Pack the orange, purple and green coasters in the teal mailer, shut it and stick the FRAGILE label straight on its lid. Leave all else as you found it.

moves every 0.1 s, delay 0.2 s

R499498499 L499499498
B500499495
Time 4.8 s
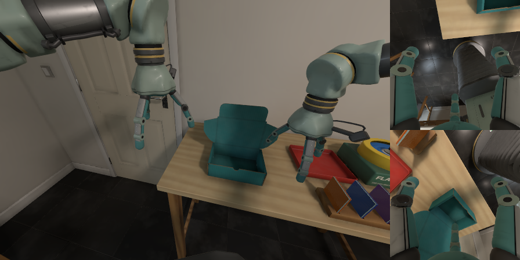C532 R572573329500600500402500482142t500418647i571541647m429541647e607494271 L476548331500600500598500517142t500582647i571459647m429459647e420505290

B501498484
R500499498 B502496468
B502494452
B502492440
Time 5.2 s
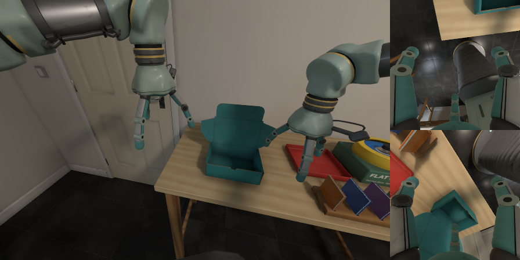C532 R572573329500600500402500483142t500418647i571541647m429541647e606494273 L476548331500600500598500517142t500582647i571459647m429459647e420505289

B503491433
B503491430
B503491430
B503492435
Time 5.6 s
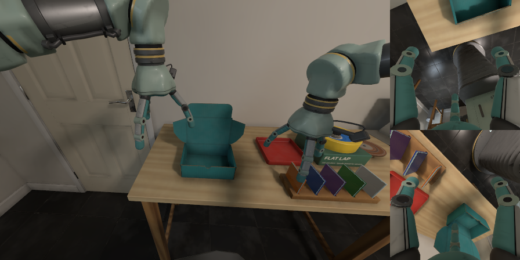C532 R572573329500600500402500483142t500418647i571541647m429541647e605494273 L476548331500600500598500517142t500582647i571459647m429459647e418504288

B503493445
B502494457
B501496472
B500499488
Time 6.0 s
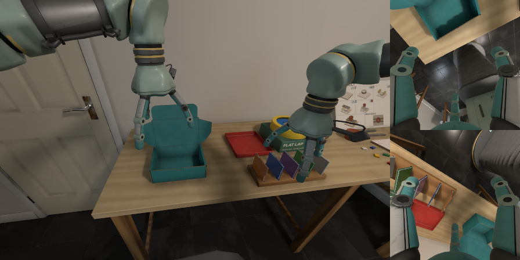C532 R571573329500600500402500482142t500418647i571541647m429541647e605494272 L476548331500600500598500517142t500582647i571459647m429459647e419505289

hold
hold
hold
hold
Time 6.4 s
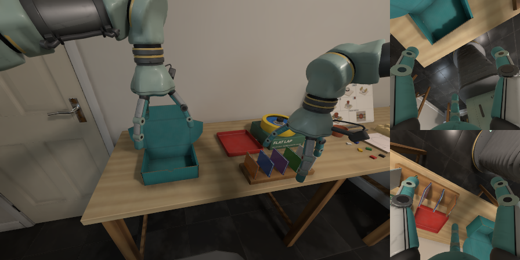C532 R571573329500600500402500482142t500418647i571541647m429541647e607494271 L476548331500600500598500518142t500582647i571459647m429459647e421505290

hold
hold
hold
hold
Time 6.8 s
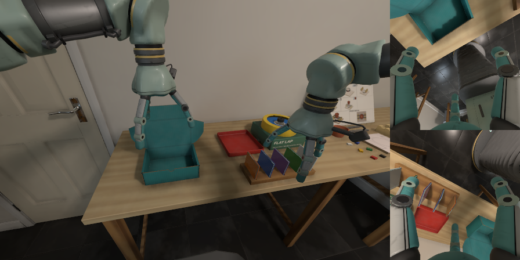C532 R572573329500600500402500483142t500418647i571541647m429541647e606494271 L476548331500600500598500517142t500582647i571459647m429459647e420505290

R505493493504501501500t500504500i497498500m503498500e512506490 L488499496t500496500i496502500m504502500
R514488488508503502500t500512500i490494500m510494500e524511474 L477499494t500488500i489506500m511506500
R525480479514505504500t500511500i490494500m510494500 L462499491t500488500i490506500m510506500
R531476472518506506500t500509499i491495499m509495499 L453498489t500491500i491506500m509505500
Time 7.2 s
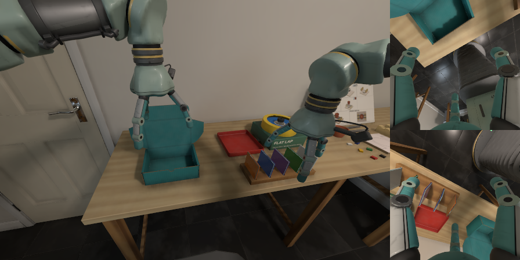C532 R574571328499600504401499484136t500424647i566538647m434538647e611495267 L473548330500600500598500518136t500576647i566462647m434462647e418505289

R529477470520503508500t500506500i491495500m509495500 L452498489t500494500i491506500m509506500
R523483472520499510500t500505500i490495500m510495500e539541435 L458499491t500495500i490505500m510506500
R518488475520496510500t500506500i490494500m510494500e529540437 L464500493t500495500i490505500m509505500
R515490476521493510500t500507500i490494500m510494500e519537434 L466500494t500493500i490505500m510505500
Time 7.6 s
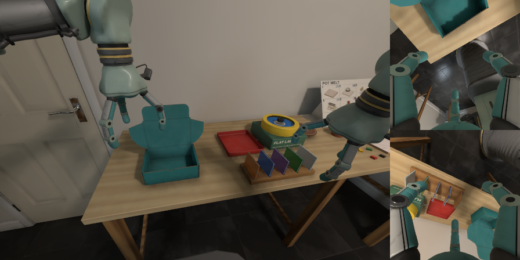C532 R583564320490596527401493487110t500434647i554531647m446531647e626507243 L457548328500600500598500518109t500565647i553470647m447469647e405505284

R507492478525485510500t500508500i490494500m510494500e511537432 L462499493t500492500i490506500m510506500
R499493479529476511500t500508500i490494500m510494500e506540434 L458499491t500492500i490506500m510506500
R492492485533467507500t500508500i490494500m510494500e509551450 L459499491t500492500i490506500m510506500
R488491492536462502500t500508500i490494500m510494500e515563472 L466499492t500492500i490506500m510506500
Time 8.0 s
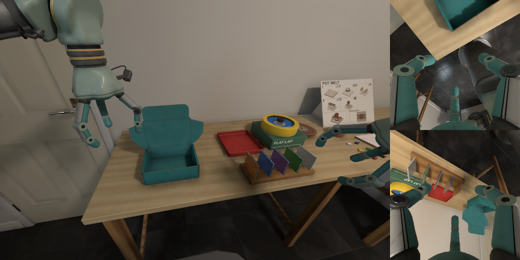C532 R586561312470581550407486467085t500444647i541524647m459524647e631521218 L444548326500600500598500517085t500556647i541476647m458476647e395506277

R487490500538459495500t500508500i489494500m511494500 L479499495t500492500i489506500m511506500
R488490505539459490500t500511500i489494500m511494500 L490499498t500489500i489506500m511506500
R491489509540460485500t500512500i490494500m510494500 Lt500488500i490506500m510506500
R493488511541462482500t500512500i495497500m505497500 Lt500488500i495503500m505503500
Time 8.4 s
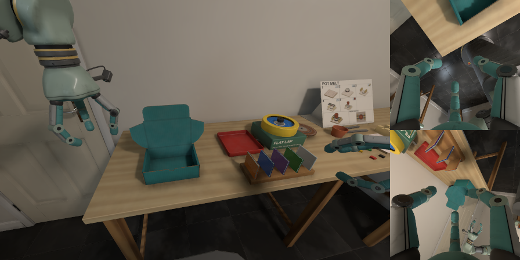C532 R581557313441554560438519423054t500457647i527516647m473516647e637544213 L435548324500600500598500517055t500543647i527484647m473484647e390507273

R495489512542464480500t500512500i496498500m504498500 Lt500487500i496502500m504502500
R497490513542465479500t500506499i498499499m502499499 Lt500498499i497502499m503502499
R499493515543467478500t500506498i490494496m510494496 Lt500493497i489507495m512507495
R500495518544468477500t500505500i499500500m501500500 Lt500494500i500501500m501500500
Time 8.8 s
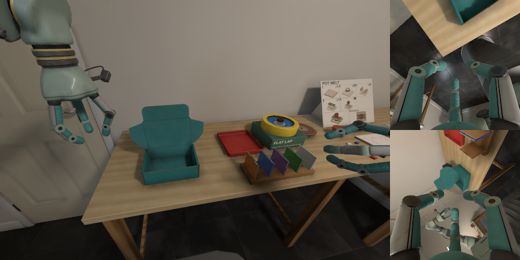C532 R579553317426540554484568428038t500470646i522513646m478513646e641557222 L435548324500600500598500517039t500532646i521487646m478487646e390507273

R499498520544468477500t500503501i502501501m498501501 Lt500493499i494504498m506504498
R498500521544468476500t500500501i503502501m497502501 Lt500502501i505497502m495497502
R495504523543467476500t500501500i502501500m498501500 Lt500500501
R493508524542467476500i501500500m499500500
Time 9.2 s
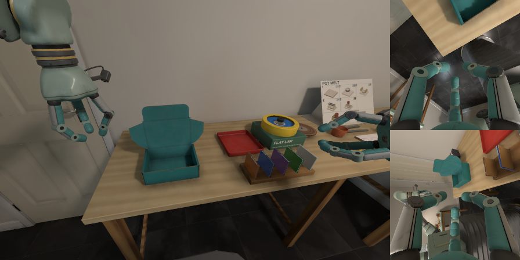C532 R579553323418536544523592468034t500473647i521512646m479512646e642561235 L435548324500600500598500517028t500526646i517490645m483490645e390507273

R489513526540465476500
R485517527538463476500 Lt500499500
R479523528535461474500
R473527528531459472500
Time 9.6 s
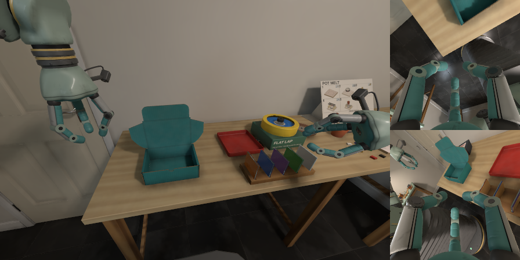C532 R576558332414543527550581530035t500474646i522512646m478512646e642559253 L435548324500600500598500517035t500526647i522488646m478487647e390507273

R468530527524458469500e473482578
R464531527518458465500e464478582
R464527526513463458500
R465522526510469453500
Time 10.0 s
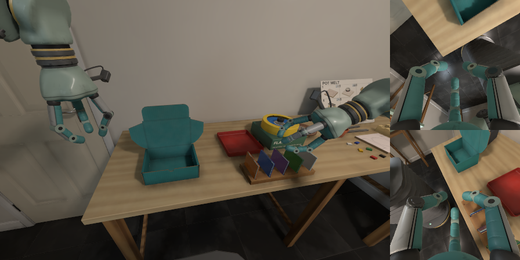C532 R564571343431572499542542580035t500474646i522512646m478512646e633553279 L435548324500600500598500517035t500526647i522488646m478487647e389507272

R469513527509478449500e439450565 L499499498
R474507527510487449500e435445554
R483516521509494460500
R491534511506498476500
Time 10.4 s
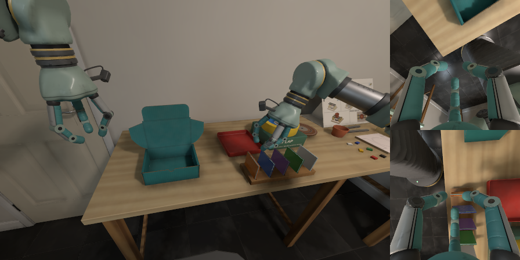C532 R556577352486599496534508593035t500474646i522512646m478512646e614537303 L435548323500600500598500517035t500526647i522488646m478487647e390507272

R498544504503499490500
R501540500
R502525499
R500511498
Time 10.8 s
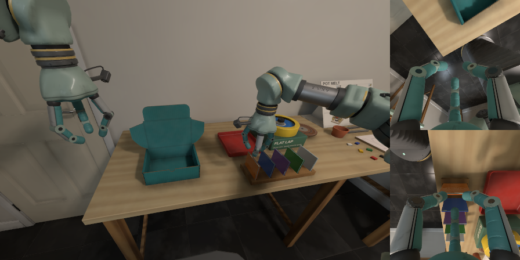C532 R555590355501600500534500594035t500474646i522512646m478512646e608538309 L435548323500600500598500517035t500526647i522488646m478487647e390507272

hold
hold
hold
hold
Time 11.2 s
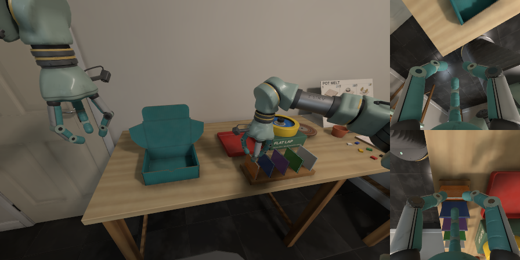C532 R555593355500600500534500594035t500474646i522512646m478512646e608540309 L435548323500600500598500517035t500526647i522488646m478487647e390507272

hold
hold
R500497498 L500498498
hold
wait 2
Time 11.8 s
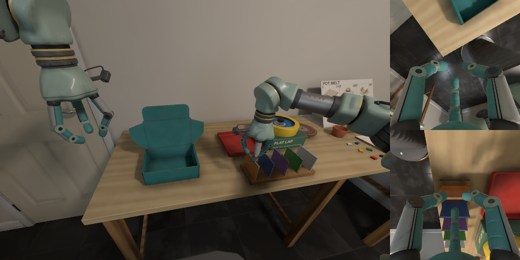C532 R555593355500600500534500594035t500474646i522512646m478512646e608540309 L435548323500600500598500517035t500526647i522488646m478487647e390507272

R499506498t500501500i499500500m501500500
R499512498t500505500i496498500m504498500
R499516498 L499499498
R500515499t500505500i496498500m504498500
R500511499t500505500i496498500m504498500
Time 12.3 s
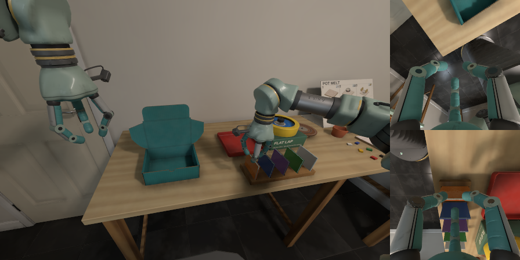C532 R555596354500600500534500594030t500477646i520511646m480511646e609542309 L435548323500600500598500517035t500526647i522488646m478487647e390507272

R500507499t500505500i496498500m504498500
Rt500505500i496498500m504498500
Rt500505500i496498500m504498500
Rt500505500i496498500m504498500
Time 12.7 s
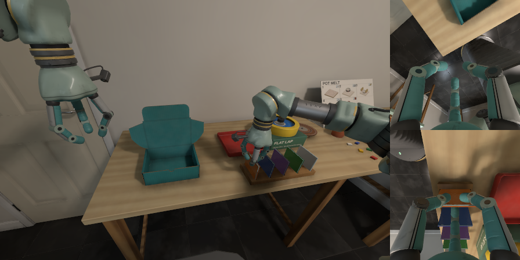C532 R555600354500600500534500594019t500483646i515509646m485509646e609543309 L435548323500600500598500517035t500526647i522488646m478487647e390507272

Rt500505500i496498500m504497500
Rt500499500i496497500m499500500
Rt500499500i496497500m499500500
R499496499i495497500
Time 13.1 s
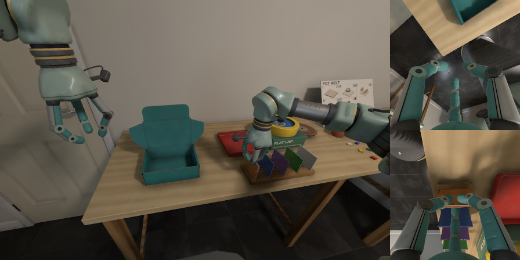C532 R555600354500600500534500594011t500488647i511506647m487508647e609543309 L435548323500600500598500517035t500526647i522488646m478487647e390507272

R499493499i495497500
R499486498i494497499
R500478498t500505498i494498496m507496497
R500467499t500509496i490496493m512493494
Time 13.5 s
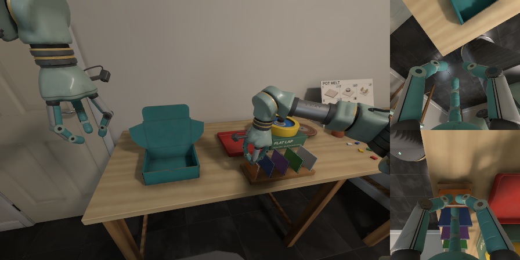C532 R555598354500600500534500594009t500487647i507503648m485508647e609542309 L435548323500600500598500517035t500526647i522488646m478487647e390507272

R500459499t500512494i487494491m516491491
R499453499i490493493
R499452498t500500502i500500502m499501502
R499458498t500502502m501500502
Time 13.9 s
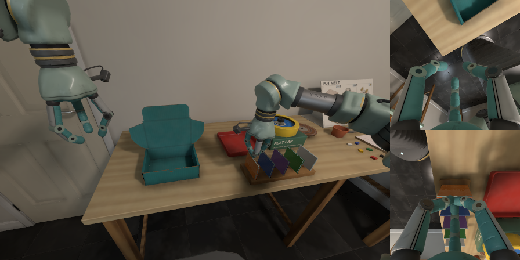C532 R555585354500600500534500594000t500492645i503502645m492504644e607535308 L435548323500600500598500517035t500526647i522488646m478487647e390507272

R500468498t500503501
R499481499t500505499m504498500 L500499499
Rm505497500
Ri497497498m503499498
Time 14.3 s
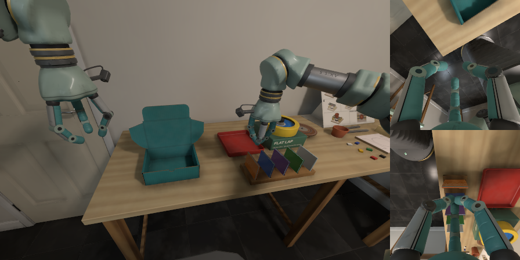C532 R555573354500600500534500594000t500492648i505504648m491505647e605528307 L435548323500600500598500517035t500526647i522488646m478487647e390507272

Rt500506497i494495496m506497496
hold
R500499498
hold
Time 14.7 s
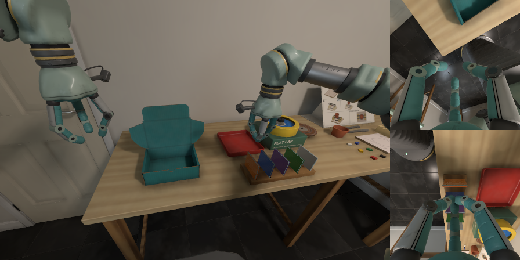C532 R555573354500600500534500594000t500493647i505504647m492504647e605528307 L435548323500600500598500517035t500526647i522488646m478487647e390507272

hold
hold
hold
Rt500505497i495496496m505497497
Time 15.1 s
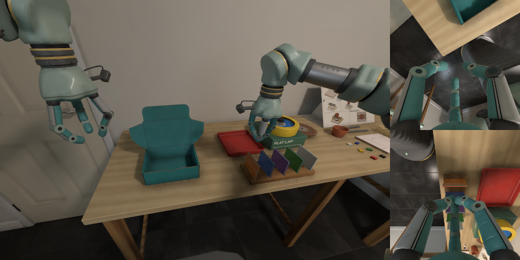C532 R555573354500600500534500594000t500493647i505504647m492504647e605528307 L435548323500600500598500517035t500526647i522488646m478487647e390507272

hold
R500502499t500504498i496497497m504498498
R499511499500501500500t500497499i502501499m498501499
R498522499t500486500i512506500m490506500
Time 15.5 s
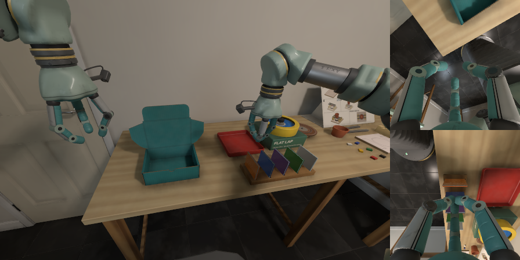C532 R555574354500600500534500594000t500493647i505505647m492504647e605528307 L435548323500600500598500517035t500526647i522488646m478487647e390507272

R497532499500501500500t500482500i517509500m486508500
R497537499t500485500
R497534499
R498526499500501500500t500498500m497502500
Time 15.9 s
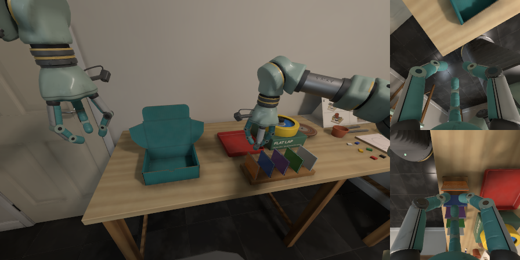C532 R554585354500600500535500594032t500475647i520513647m479511646e606534308 L435548323500600500598500517035t500526647i522488646m478487647e390507272

R498513499i501500500
R499504498t500501500m500501500
hold
hold
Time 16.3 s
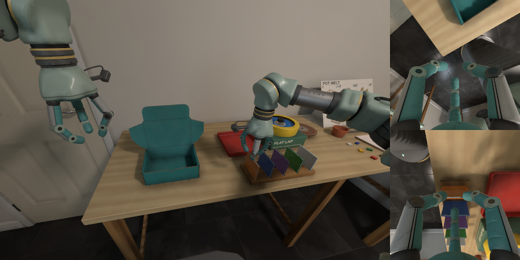C532 R554591354500600500536500593035t500474647i522513647m478513646e607538309 L435548323500600500598500517035t500526647i522488646m478487647e390507272

hold
R499506499t500505500i496497500m504498500
R498512499
R499516499t500505500i496497500m504497500
R499514499t500505500i495497500m504497500
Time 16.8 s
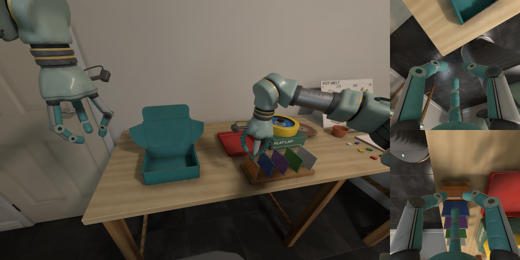C532 R554592354500600500536500593031t500477647i520512647m480512647e607539309 L435548323500600500598500517035t500526647i522488646m478487647e390507272

R500511499t500505500i495497500m504497500
R499506499t500505500i495497500m504498500
Rt500505500i495497500m499501500
R499500499t500505500i495497500
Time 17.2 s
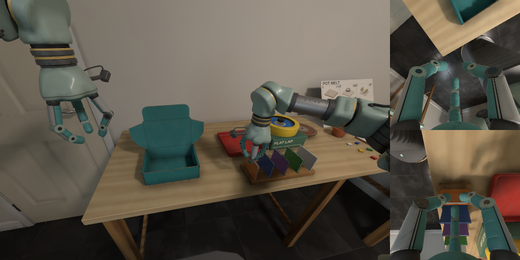C532 R553597354500600500536500593017t500484647i514508647m485509647e608541310 L435548323500600500598500517035t500526647i522488646m478487647e390507272

Rt500505500i495497500
Rt500505500i495497500
Rt500505500i495497500
Rt500505500i495497500
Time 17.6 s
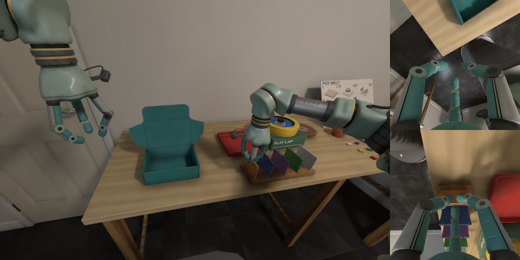C532 R553598354500600500536500593010t500490647i509505647m483510647e608542310 L435548323500600500598500517035t500526647i522488646m478487647e390507272

Rt500504498i495497497m505497498
Rt500503499i497498499m503498500
R500496499t500502499m499500500
R500492498t500506498i492495496m504497498
R500485498t500510495i487492492m510494495
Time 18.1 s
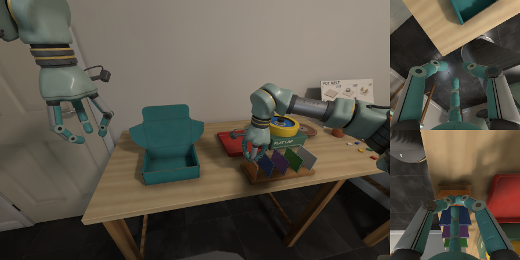C532 R553598354500600500536500593006t500493647i507504648m484509647e608542310 L435548323500600500598500517035t500526647i522488646m478487647e390507272

R499478498t500512493i484490489m514492493
R499468499t500510495i487490491m508496496
R499460499t500510494i486489490m505497497
R500453499t500511494m506497496
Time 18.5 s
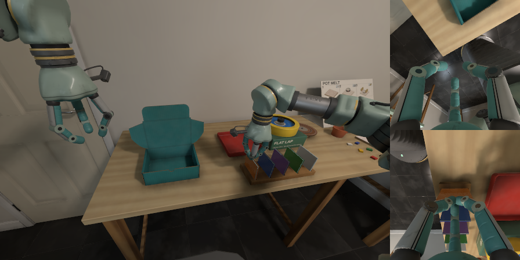C532 R553593354500600500536500593000t500496646i504506647m491505643e607538309 L435548323500600500598500517035t500526647i522488646m478487647e390507272

R500452499i485488489
R500458498m506497497
R499468498
R500481498t500505498i493492495m499501501
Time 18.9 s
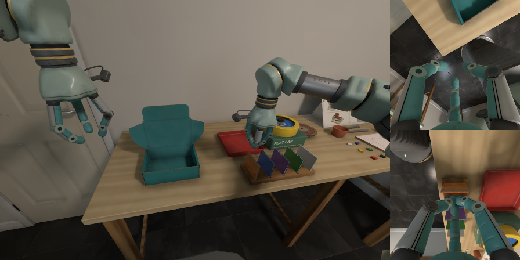C532 R553577354500600500536500593000t500496646i504506647m492505643e605529308 L435548323500600500598500517035t500526647i522488646m478487647e390507272

Rt500502499i496494497m496502502
R500497499i496495497
Rt500503498m498501501
Rt500503498
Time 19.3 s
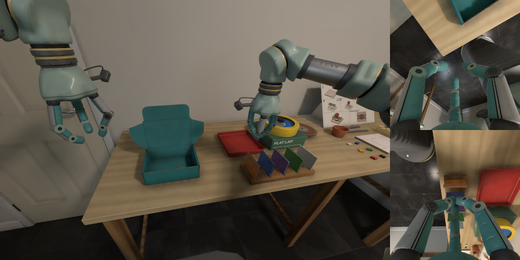C532 R553571354500600500536500593001t500495647i505506648m489506644e604526307 L435548323500600500598500517035t500526647i522488646m478487647e390507272

R499501499
R499510499t500497499i501499498m498502501
R500522498t500486500i511505499m493504501
R501535498t500481501i517509500m491506502
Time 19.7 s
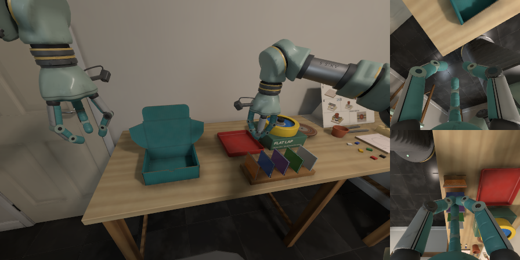C532 R553573354500600500536500593004t500492646i506505647m487507645e604527307 L435548323500600500598500517035t500526647i522488646m478487647e390507272

R501543498t500483500i516508500m492505501e508530506
R501540498t500491500
R500532498m498501500
R500518499t500499500i501500500
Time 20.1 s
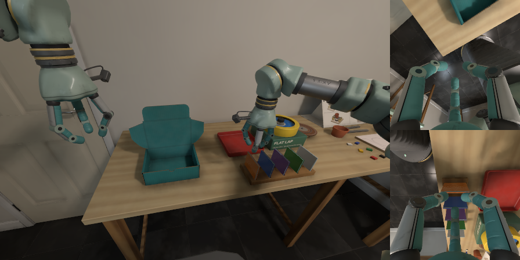C532 R554587354500600500536500593036t500473647i522514646m478513646e606535309 L435548323500600500598500517035t500526647i522488646m478487647e390507272

Rt500501500
hold
Ri500499500
hold
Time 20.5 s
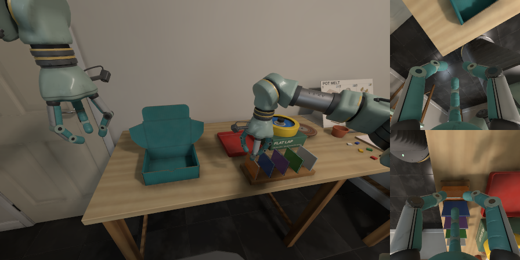C532 R554591354500600500536500593035t500474647i522513646m478513646e607538309 L435548323500600500598500517035t500526647i522488646m478487647e390507272

R500500499t500504500i497498500m503498500
R499506499t500505500i496498500m504498500
R498512499t500505500i496498500m504498500
R498515499t500505500i496498500m504497500
R499514499t500505500i496498500m504497500
R500510499t500505500i496498500m504497500
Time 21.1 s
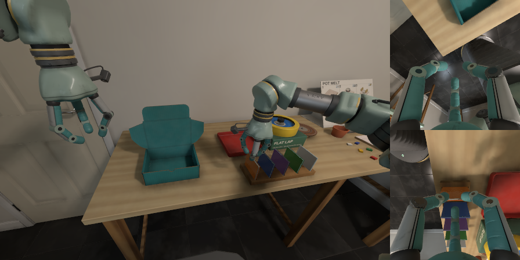C532 R553594354500600500536500593025t500480647i518511646m482510647e607540310 L435548323500600500598500517035t500526647i522488646m478487647e390507272

R500506499t500505500i496498500m504498500
R500505499t500505500i496498500m502499501
Rt500505500i496497500m501500502
Rt500505500i496497500m501500502
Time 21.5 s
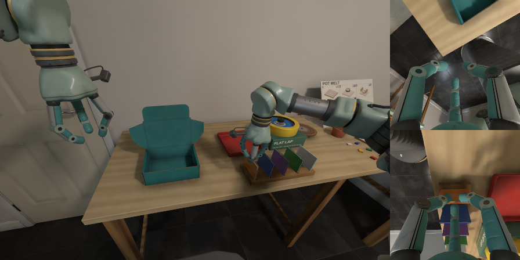C532 R553596355500600500536500593013t500486647i514508647m489506645e608542310 L435548323500600500598500517035t500526647i522488646m478487647e390507272

Rt500505500i496497500m501500502
Rt500505500i496498500m502500502
Rt500505500i495498500
Ri495497500m502500502
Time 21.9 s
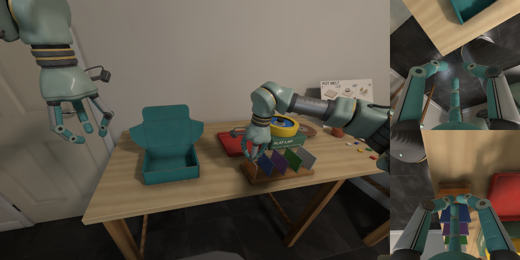C532 R553596355500600500536500593004t500492647i510505647m490505645e607542310 L435548323500600500598500517035t500526647i522488646m478487647e390507272

Ri495497499m503499501
Rt500502499i496497499
Rm504498501
R499504499
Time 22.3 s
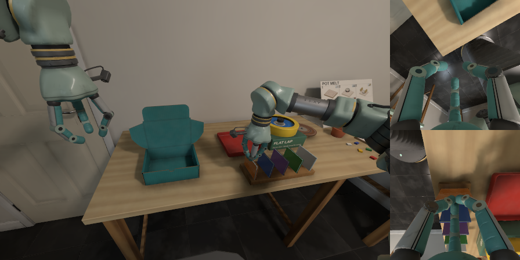C532 R554596355501600501536499593001t500493648i507504648m490504647e607541310 L435548324500600500598500517035t500526647i522488646m478487647e390507273

R498500498m505498500
R498493498m506498500
R498484498t500505497i493496496m505498497
R498470499t500510495i488493493m510495493
R499458498t500510495i487492492m510494493
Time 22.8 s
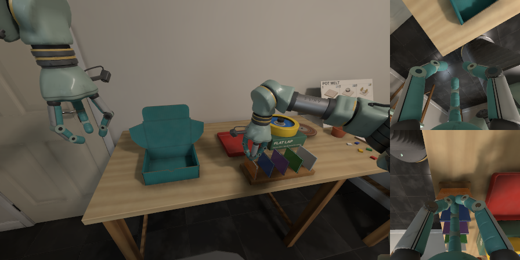C532 R553593354500600500536500593000t500494647i506504648m492504647e607540309 L435548323500600500598500517035t500526647i522488646m478487647e390507272

R499452498t500511494i485491491m512493493
R500451498t500512494i485490490m513492492
R500458499t500513493i484489489m514492491
R500468499t500510495i487491492m510494494
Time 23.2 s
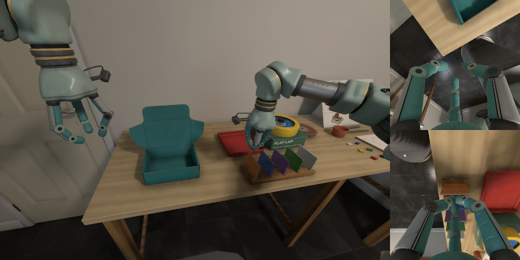C532 R553577355500600500535500593000t500495647i505504648m493504646e605531308 L435548323500600500598500517035t500526647i522488646m478487647e390507272

R500482499t500504498i494496497m504498498
hold
Rt500504497i494496496
Rt500504497m504498497
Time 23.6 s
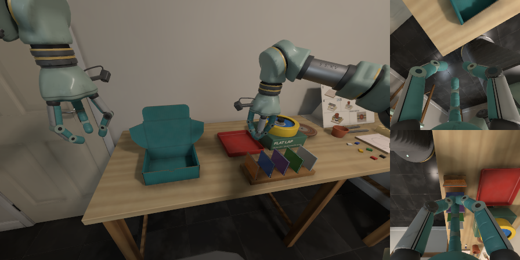C532 R553571355500600500536500593000t500494647i506505648m493505647e604527307 L435548323500600500598500517035t500526647i522488646m478487647e390507272

hold
hold
Rt500504498i494497497
hold
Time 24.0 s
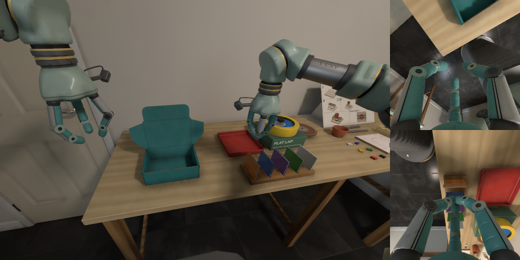C532 R553571354500600500536500593000t500494647i506505648m492505646e604526307 L435548323500600500598500517035t500526647i522488646m478487647e390507272

hold
Rt500503498
Ri495497497
hold
